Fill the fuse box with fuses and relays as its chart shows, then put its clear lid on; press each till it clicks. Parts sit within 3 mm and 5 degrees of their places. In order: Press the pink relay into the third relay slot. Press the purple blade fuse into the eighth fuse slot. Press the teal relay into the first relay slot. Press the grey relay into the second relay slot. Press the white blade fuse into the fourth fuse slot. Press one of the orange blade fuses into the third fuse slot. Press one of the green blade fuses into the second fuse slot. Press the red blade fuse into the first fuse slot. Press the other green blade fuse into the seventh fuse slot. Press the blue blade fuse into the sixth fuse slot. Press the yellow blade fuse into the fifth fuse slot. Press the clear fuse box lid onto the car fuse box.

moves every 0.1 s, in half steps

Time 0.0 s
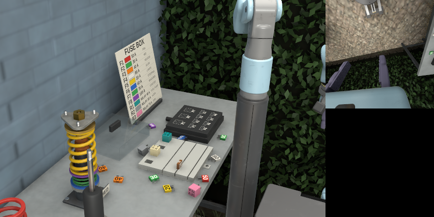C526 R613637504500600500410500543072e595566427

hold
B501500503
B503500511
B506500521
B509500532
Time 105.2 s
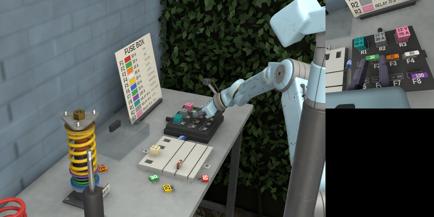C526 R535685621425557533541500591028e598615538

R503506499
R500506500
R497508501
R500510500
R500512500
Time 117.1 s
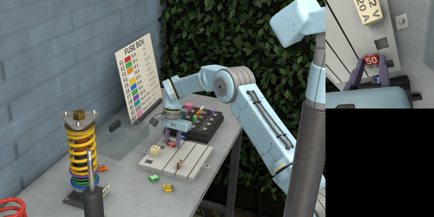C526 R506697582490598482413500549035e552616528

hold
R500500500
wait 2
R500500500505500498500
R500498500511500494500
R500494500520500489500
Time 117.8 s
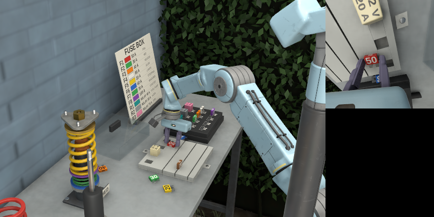C526 R506697582492599486413500549035e551615527

R500492500529500482500
R501492498538500477500
R500492500546500473500
R500496500549500470500e441476433
R500502500549500470500
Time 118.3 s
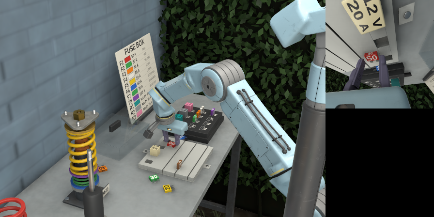C526 R506696582513597522413500549035e539607512

R500504500543500474500
R501502498534500479500
R502502501525500486500
R500502500516500492500
R500500500509500495500
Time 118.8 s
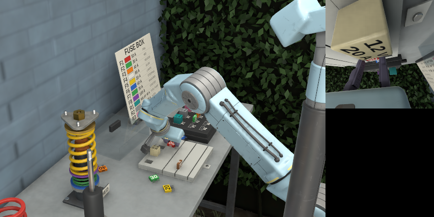C526 R506696582527583549413500549035e526609499

hold
hold
hold
R500502500
R500504500
R500506500
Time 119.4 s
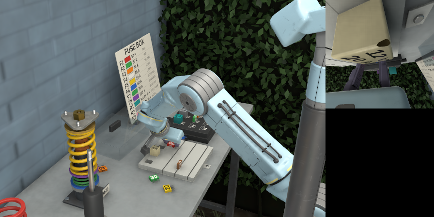C526 R506696582528582550413500549035e525609498

hold
R500502500
R500500500500500500465
hold
hold
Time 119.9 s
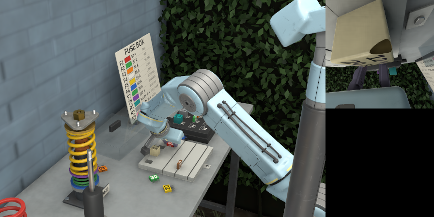C526 R506697582528582550413500549029e525609498

hold
hold
hold
hold
hold
R500496500
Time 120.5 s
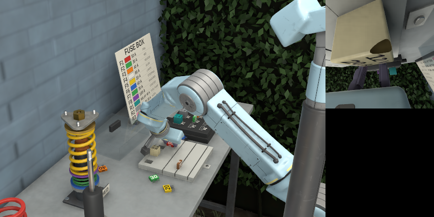C526 R506697582528582550413500549028e525609498

R500488500499502502500
R503476503499506508500
R509468510499514517500
R518468518494526530500
R524472525486538544500
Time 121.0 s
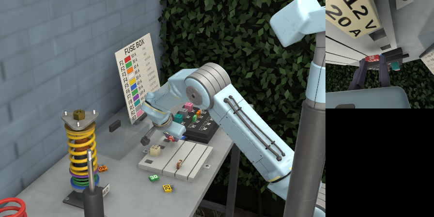C526 R508691584522586546420490559028e531605500

R531476530481544551500
R530482532481544553500
R528486531480542554500
R529486534478540558500
R529488534478538558500
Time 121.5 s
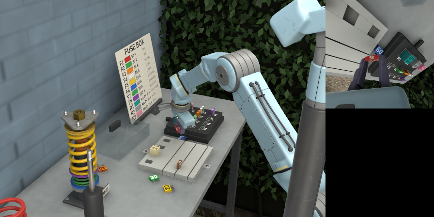C526 R516686593490596525460474588028e553600515

R529488536480538559500
R527488535482538560500
R531490536484538560500
R530490538486538561500
R531490541487538559500
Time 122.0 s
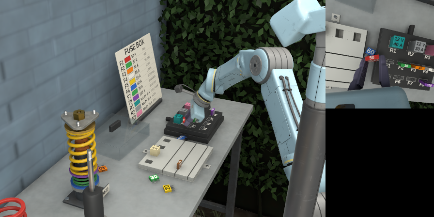C526 R524683602447582520508481598028e579601527

R531494541489538558500
R529498536491536553500
R525506528493528538500
R515516517495518524500
R506518507e531524513
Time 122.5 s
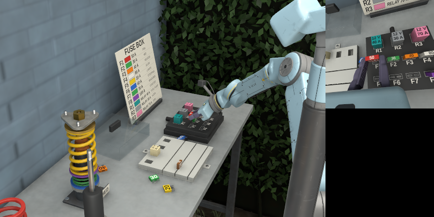C526 R530683611425558533540499592028e601609534

R502512501499502502500
R500506500
hold
hold
hold
R500504500
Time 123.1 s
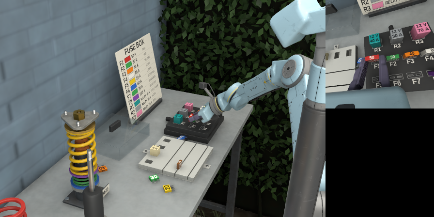C526 R530685611425557533541500591028e602611535

R500508500
R500510500
R500510500
R500510500
R500512500
